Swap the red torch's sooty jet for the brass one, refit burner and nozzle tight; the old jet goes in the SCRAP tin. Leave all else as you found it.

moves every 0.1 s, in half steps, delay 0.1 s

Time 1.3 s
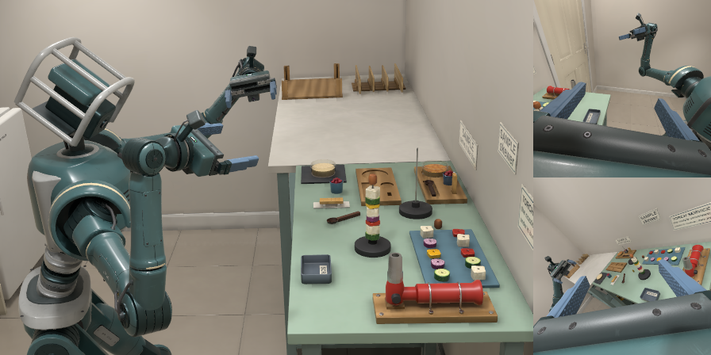C522 R480612568572518567559535427110e433677522 L482622684500516401401514502110e431669744

R500458500e500458500 L500460500e499458501
R500456500e500456500 L500456500e500458500
R500458500e500458500 L500458500e500458500
R500460500e500460500 L500458500e500460500
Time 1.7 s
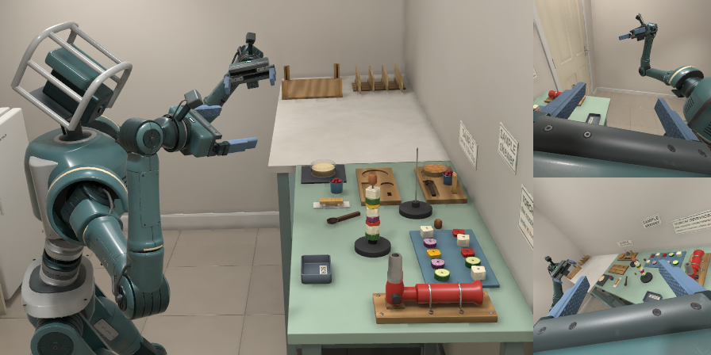C522 R480602568572518567559535427110e433667522 L482612684500515401401514502110e431659744

R500460500e500460500 L500460500e500460500
R500460500e501460501 L500460500e500460500
R500460500e501462501 L500462500e500460500
R500466500e503466503 L500466500e499464501
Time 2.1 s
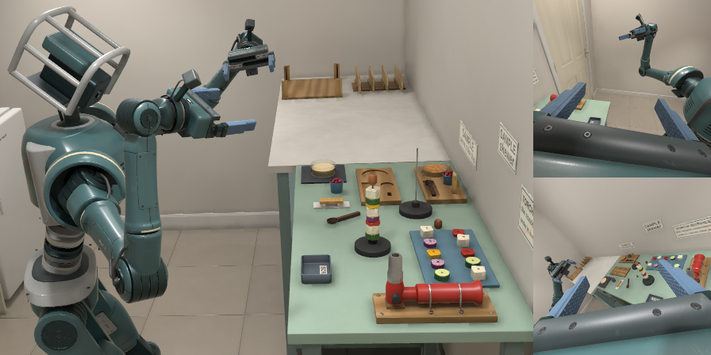C522 R480593568572518567559535427110e433658522 L482604684500516401401514502110e431650744

R500476500e504476507 L500474500e497472503
R500486500e501486504 L500486500
Re501496501
hold
